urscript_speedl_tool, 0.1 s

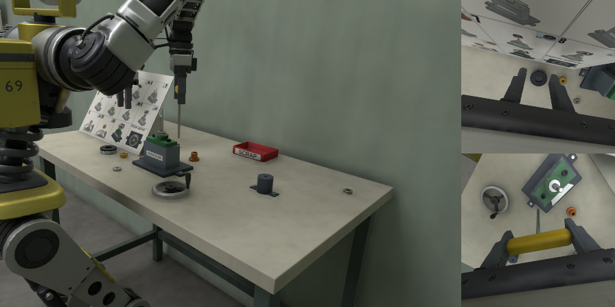R -137 157 1020, 0 100 -1, -25 1 97, 83. L -361 229 1243, 0 100 0, 75 0 -66, 38. Base. Camera 388, 2 30 95, 100 -6 0

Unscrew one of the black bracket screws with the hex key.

speedl(in_tool([0.079, 0.036, -0.012, 0.01, -0.03, 1.05]), a=5) # right
rq_move(85) # right
speedl(in_tool([0.000, 0.000, 0.000, 0.00, 0.00, 0.00]), a=5) # left
rq_move(168) # left
set_base([0.000, 0.000, 0.00])
